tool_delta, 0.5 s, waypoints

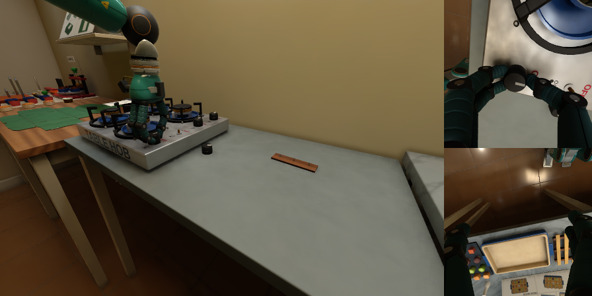R 399 -30 -308, 0 100 1, -71 0 71, 126, tips 0 -75 146, 12 74 147, -12 74 147. L -176 169 424, -4 100 -3, 39 4 92, 21, tips 0 17 144, 12 -21 146, -12 -20 146. Base. Head 45 26. Camera 243, 0 44 90, 100 0 0

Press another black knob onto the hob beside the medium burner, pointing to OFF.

R499502498500500500500 L500499500501500500485t500473487i500525491m500523491 B500500500 E499500
